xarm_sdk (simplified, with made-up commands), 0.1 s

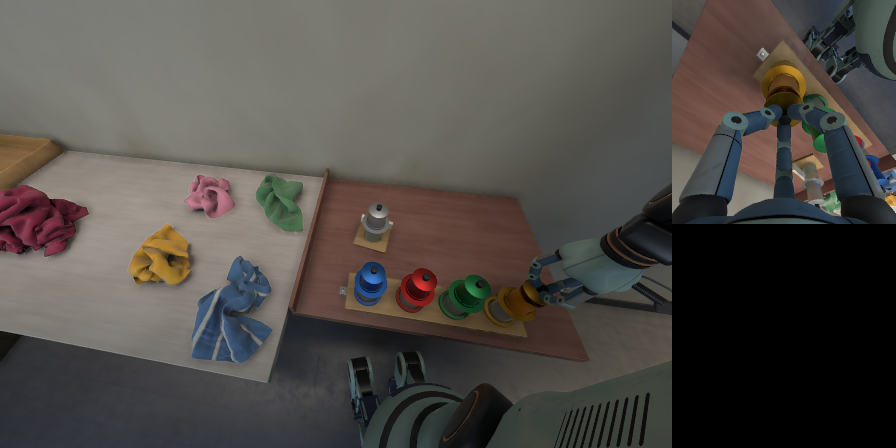R 176 -239 983, 0 1 -100, -1 100 1, 10, tips 0 -11 147, 11 7 147, -13 8 146. Base. Camera 51 203 1426, 60 -6 -80, -10 -100 0
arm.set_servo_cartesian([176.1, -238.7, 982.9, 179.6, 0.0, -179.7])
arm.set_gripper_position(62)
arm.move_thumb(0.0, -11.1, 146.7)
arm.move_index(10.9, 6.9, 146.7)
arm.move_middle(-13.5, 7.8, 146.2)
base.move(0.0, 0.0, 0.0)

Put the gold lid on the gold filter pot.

arm.set_servo_cartesian([175.4, -238.8, 979.1, 179.8, -0.3, -179.7])
arm.set_gripper_position(0)
arm.move_thumb(0.0, -2.3, 142.6)
arm.move_index(-0.4, -0.1, 140.1)
arm.move_middle(-3.0, 1.8, 140.3)
